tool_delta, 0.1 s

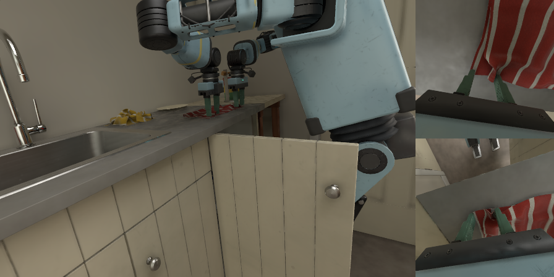R 138 131 1056, -2 100 2, -61 0 -79, 44. L 6 133 879, -4 100 3, 61 0 79, 44. Base. Camera 1064, -3 26 96, 99 12 0

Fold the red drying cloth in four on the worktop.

R500500496500500500500 L500500497500500500503 B500500500
